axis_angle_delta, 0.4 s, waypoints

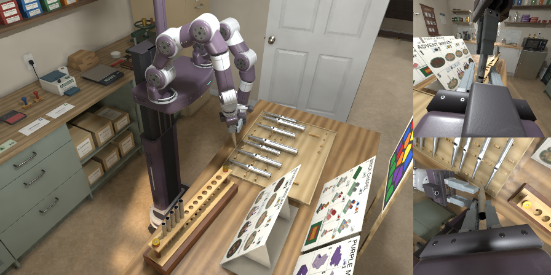R 360 -88 292, -3 32 -95, 61 -74 -27, 20. L 351 -45 254, 28 -96 8, -95 -29 -13, 35. Base. Camera 810 -1109 1147, -38 67 -63, 87 49 0

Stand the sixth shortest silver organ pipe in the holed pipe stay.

right position: -1.1 -3.4 1.2; rotation: -0.27 -0.21 0.94 5.3; gripper: 0.9
left position: 1.2 9.4 -2.6; rotation: 0.36 0.65 0.67 13.5
base: 0.0 0.0 0.0
